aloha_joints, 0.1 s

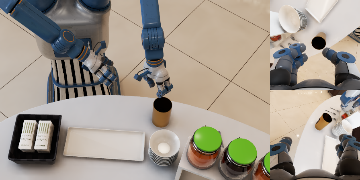R joints 0 49 30 106 23 6 -19, 487 162 211, 23 75 -62, 94 0 35, 108, tips 0 -66 116, 15 65 117, -15 65 117. L joints 11 37 4 72 -30 57 37, 607 329 253, 23 9 -97, -81 -54 -24, 36, tips 0 29 114, 15 -30 116, -15 -30 116. Torso joints 193. Camera 1421 135 1436, -56 8 -82, 11 99 2
[0.189, 0.654, 0.070, 1.252, -0.528, 0.988, 0.639, 0.31, 0.000, 0.029, 0.114, 0.015, -0.030, 0.116, -0.015, -0.030, 0.116, 0.001, 0.863, 0.522, 1.853, 0.395, 0.103, -0.324, 0.95, 0.000, -0.066, 0.116, 0.015, 0.065, 0.117, -0.015, 0.065, 0.117, 0.193]

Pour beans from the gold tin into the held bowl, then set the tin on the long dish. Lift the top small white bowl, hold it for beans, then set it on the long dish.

[0.208, 0.732, 0.092, 1.179, -0.548, 0.952, 0.519, 0.38, 0.000, 0.034, 0.116, 0.015, -0.032, 0.117, -0.015, -0.032, 0.117, 0.095, 1.052, 0.690, 1.864, 0.421, -0.177, -0.303, 0.94, 0.000, -0.066, 0.116, 0.015, 0.065, 0.117, -0.015, 0.065, 0.117, 0.193]
